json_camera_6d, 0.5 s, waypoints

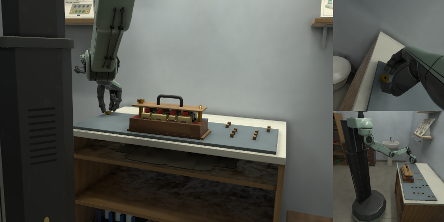R -269 -14 1517, -3 98 19, 56 -14 82, 36, tips 19 28 148, 31 84 150, 8 84 150, -13 48 80. Base. Camera 327, 3 -98 -19
{"arm": {"position": [-0.269, -0.014, 1.517], "rotation": [-0.826, -0.134, 0.547, 0.563, -0.138, 0.815], "gripper": 0.036, "thumb": [0.019, 0.028, 0.148], "index": [0.031, 0.084, 0.150], "middle": [0.008, 0.084, 0.150], "ring": [-0.013, 0.048, 0.080]}, "base": [0.000, 0.000, 0.000]}

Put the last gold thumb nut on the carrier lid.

{"arm": {"position": [-0.270, 0.000, 1.520], "rotation": [-0.826, -0.136, 0.547, 0.563, -0.140, 0.815], "gripper": 0.036, "thumb": [0.019, 0.029, 0.148], "index": [0.031, 0.084, 0.150], "middle": [0.007, 0.085, 0.150], "ring": [-0.013, 0.049, 0.079]}, "base": [0.000, 0.000, 0.000]}
